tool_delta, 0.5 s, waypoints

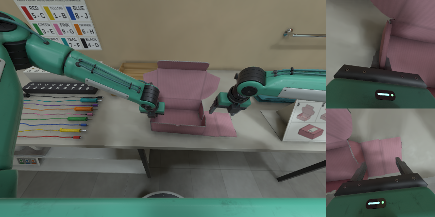R 273 422 369, 0 97 24, 99 3 -10, 88. L -45 489 412, 4 93 37, 99 0 -10, 9. Base. Head 0 47. Camera 509, 0 73 68, 100 0 0

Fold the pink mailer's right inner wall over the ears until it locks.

R489534549501473501518 L497500510500501500496 B500500500
